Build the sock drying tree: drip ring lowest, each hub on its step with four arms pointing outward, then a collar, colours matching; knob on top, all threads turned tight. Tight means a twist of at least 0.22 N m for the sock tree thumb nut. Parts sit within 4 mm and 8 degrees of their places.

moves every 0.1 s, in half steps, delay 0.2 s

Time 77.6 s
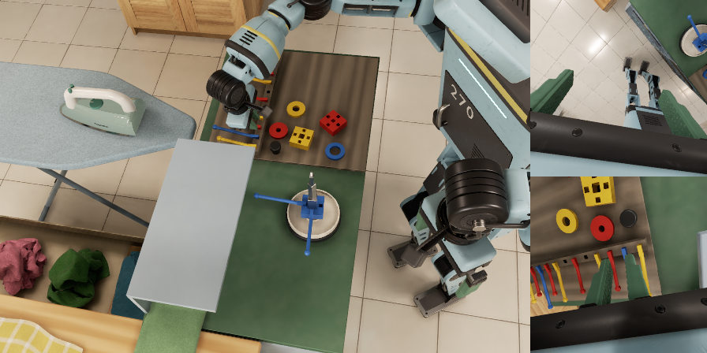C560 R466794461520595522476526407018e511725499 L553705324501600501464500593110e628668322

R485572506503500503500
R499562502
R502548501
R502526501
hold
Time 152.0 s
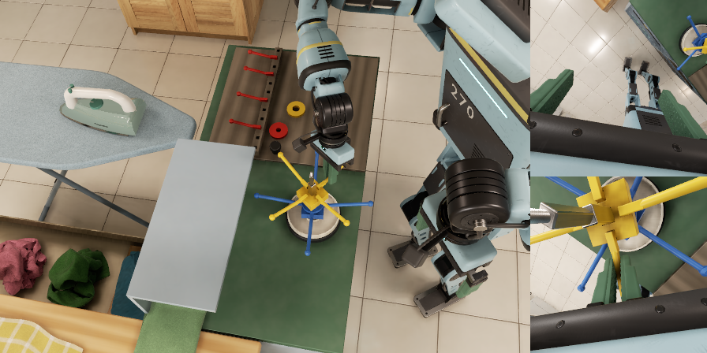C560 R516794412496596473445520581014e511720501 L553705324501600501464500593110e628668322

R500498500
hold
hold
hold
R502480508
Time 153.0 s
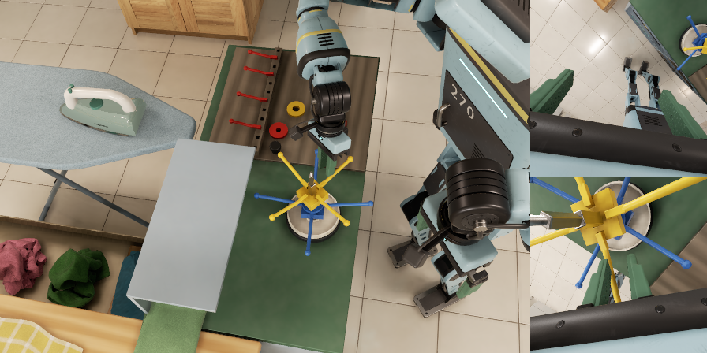C560 R513789418492596473449519584022e513717506 L553705324501600501464500593110e628668322

R413538599504564522540e514516552
R422540607506570523540e512518542
R439540618511574524536e510520537
R460540627515576523500e509524531
R487538632516576520500e509524526
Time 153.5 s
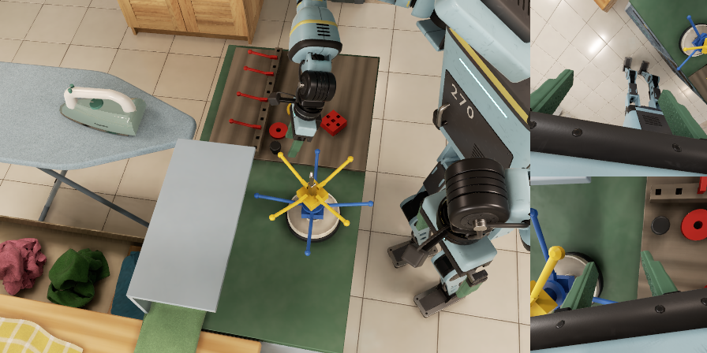C560 R490799444463592489500512599064e516720521 L553705324501600501464500593110e628668322

R508538633517572518500e509524525
R523534627519564516500
R529534619518556512500e516542535
R528528602514544506500e521540538
R525528582511532503500
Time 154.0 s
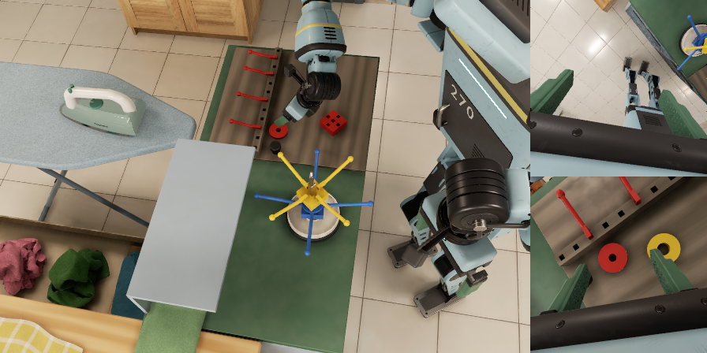C560 R489809479454583531559503580078e519727530 L553705324501600501464500593110e628668322

R516530552507518502500
R509530526504508501500
R505520509
hold
hold
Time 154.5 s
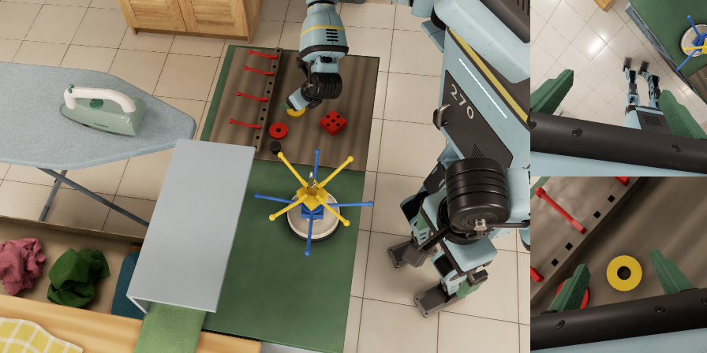C560 R494816495460579546575500566078e523734537 L553705324501600501464500593110e628668322

hold
R498514501
R498530499
R499536498
R500536500e501530498
R501530502
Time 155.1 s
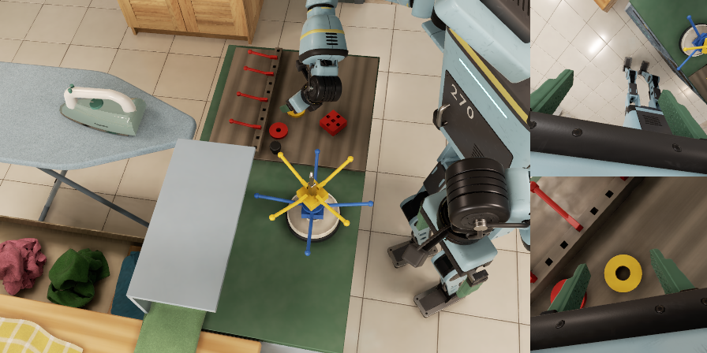C560 R494821495460579546575500566078e522737535 L553705324501600501464500593110e628668322

R501522502
R499512498
hold
hold
R500502500500498500460
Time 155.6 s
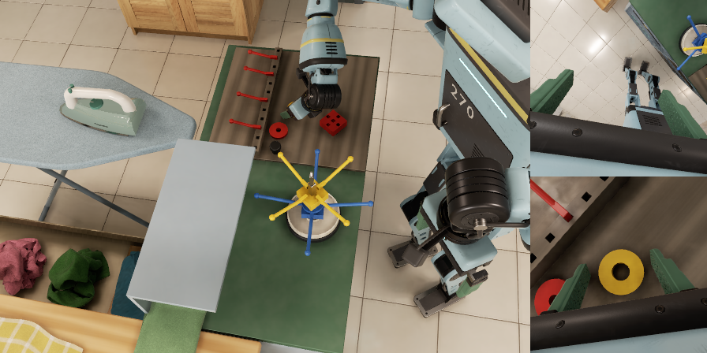C560 R494827495459579546575500566078e522741534 L553705324501600501464500593110e628668322

R500502500500498500460
R500502500500500500460
R500502500500500500460
R500502500500500500490
R500502500500500500490
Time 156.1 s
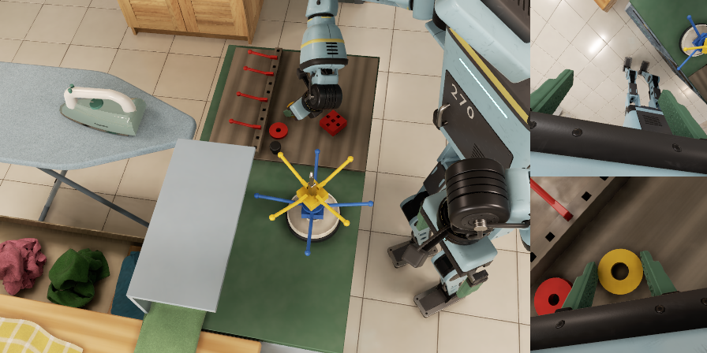C560 R494827495459579546575500567055e522741534 L553705324501600501464500593110e628668322

R500502500500500500490
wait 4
R500480500
R499454498
R499430488500496500500
R503420474500488500500
R504416447500480500500
R505416420502474499500e478462465
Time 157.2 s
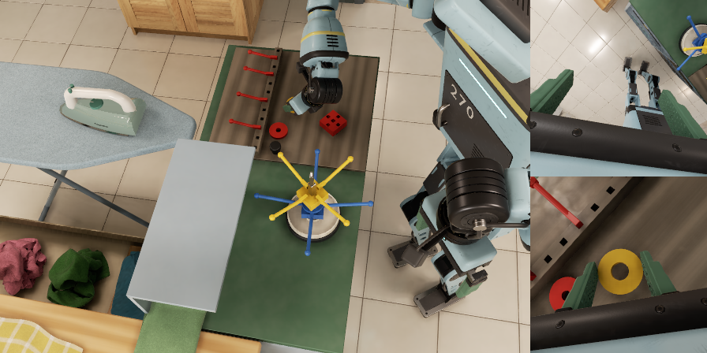C560 R494818494458579545574500568055e523738537 L553705324501600501464500593110e628668322

R506422401502468499500e468460445
R506430393500462500500e468462438
R507436390500458500500e472464437
R506434388500458500500
R508434388500456500500
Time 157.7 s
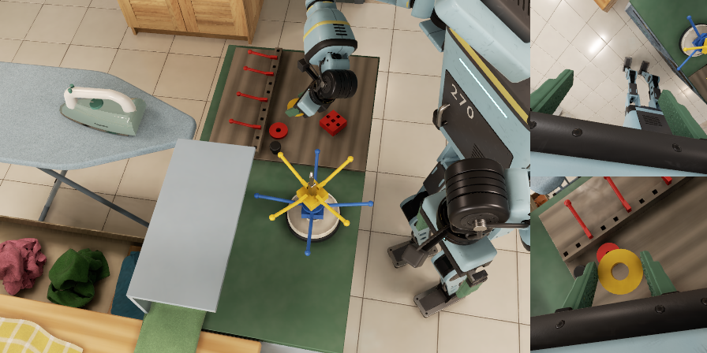C560 R496794469446579530549500587055e516726523 L553705324501600501464500593110e628668322

R510438387500456500500
R510436385498456501500
R510436385498456501500
R510436387500458500500e499458438
R511438391500462500500e501458437
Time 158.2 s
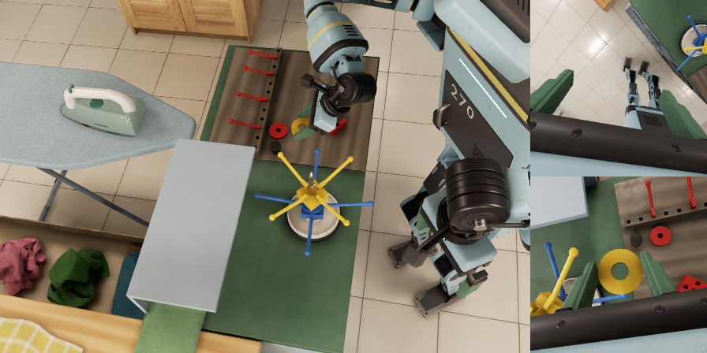C560 R498778441439578509514500599055e513718509 L553705324501600501464500593110e628668322

R511444397498468501500
R509456406499474498500
R507472419498480501500
R508494438498486501500
R504514463500492500500
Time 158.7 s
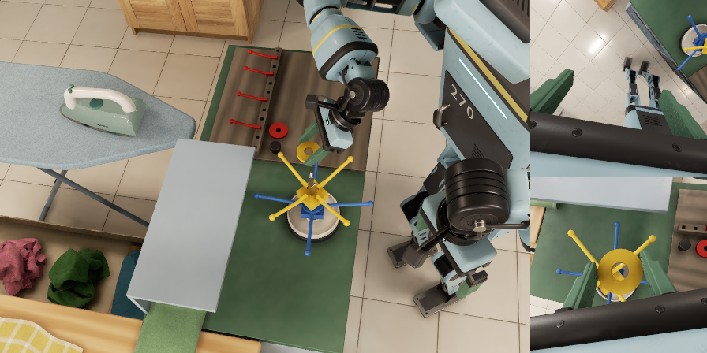C560 R501763412439579489481499598055e513709492 L553705324501600501464500593110e628668322

R501524487
R499520498
hold
hold
hold
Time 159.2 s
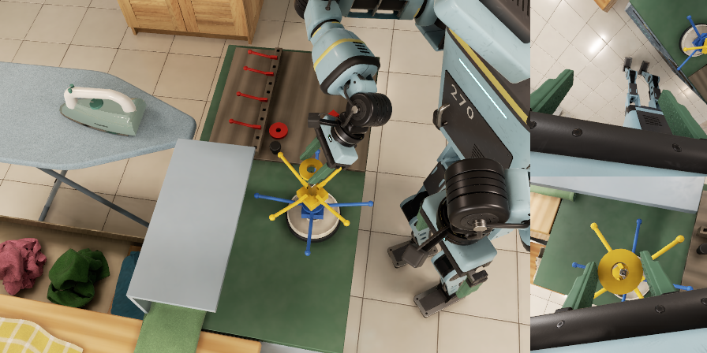C560 R502765403440579484474499597055e513710485 L553705324501600501464500593110e628668322

R501518502498500501500
R501538502
R499552502499500502500
R500556500
R500548500
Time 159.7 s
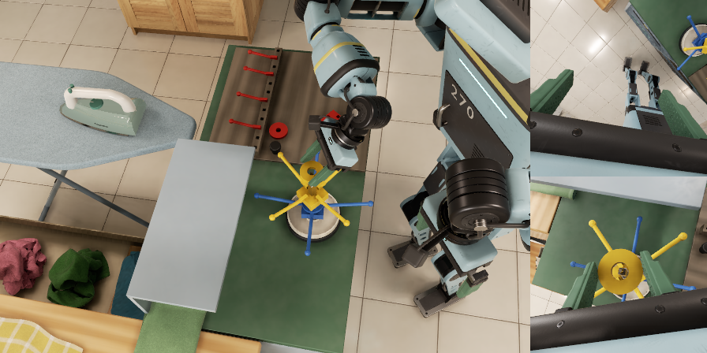C560 R503770403440578484474500597055e512714485 L553705324501600501464500593110e628668322

R500540500
R500530500e499510496
R500522500
R500510500
hold
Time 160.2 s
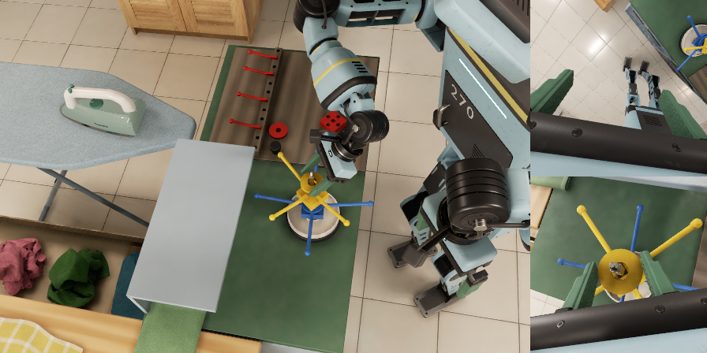C560 R502781403439578483474500597055e511719483 L553705324501600501464500593110e628668322

hold
hold
R500518500
R500536500
R500538500
R500526500
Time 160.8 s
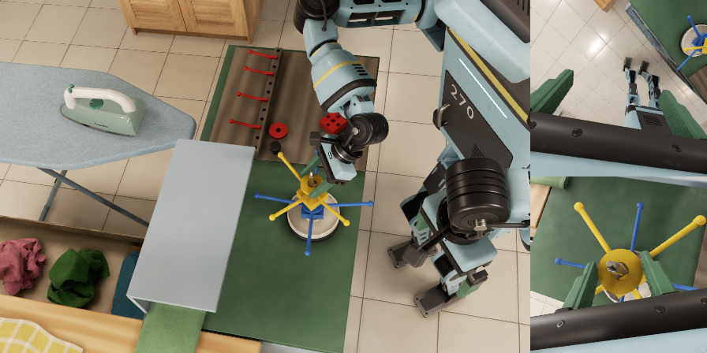C560 R502785403439578484474500597055e511722482 L553705324501600501464500593110e628668322

R502514499
hold
hold
hold
R501502502500500500513
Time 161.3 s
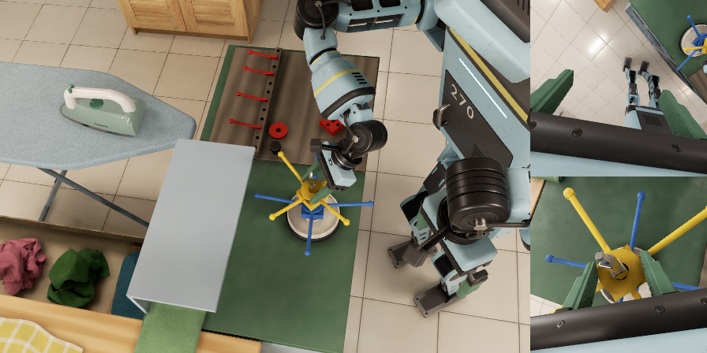C560 R502790403439578483474500597055e511724482 L553705324501600501464500593110e628668322

R500500500
R500498500
hold
hold
hold
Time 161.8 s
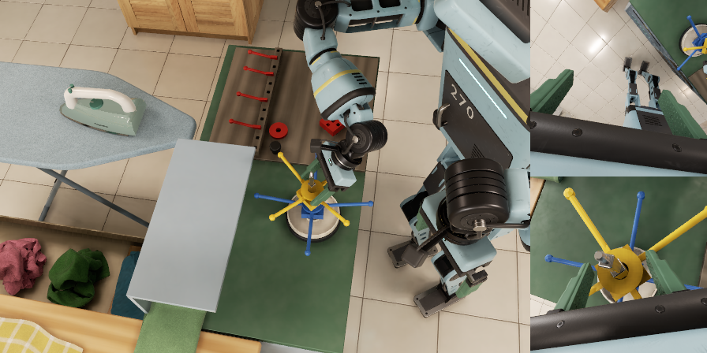C560 R503790403439578483474500597068e511724482 L553705324501600501464500593110e628668322

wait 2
R513482503
R527462507
R531440508
R531434516500500500511
R528468555500502500500
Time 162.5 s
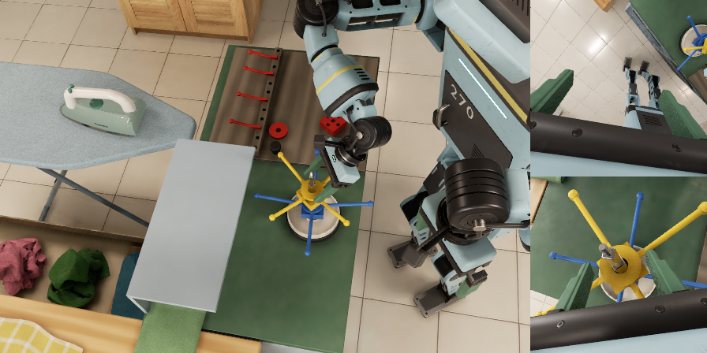C560 R506784404439578483474500597068e511720483 L553705324501600501464500593110e628668322

R522516596501508498500
R519548615502526493500e497520563
R520560619501546489500e498530546
R524566618501562487500
R526568617500570485500
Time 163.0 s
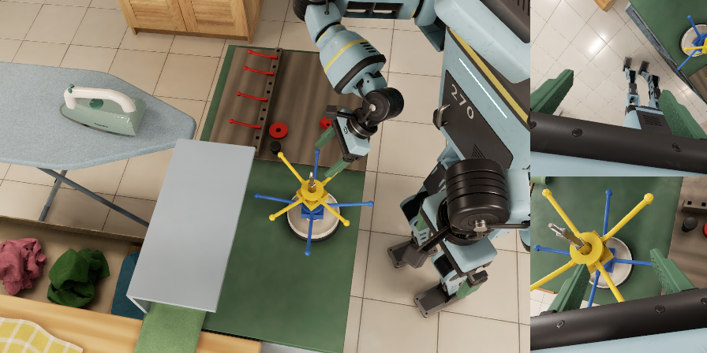C560 R512782422439579489483500598079e511719494 L553705324501600501464500593110e628668322

R526566615498574486500
R528566615496574485500
R528564610496568487500
R526558601495558489500
R521550583496544493500
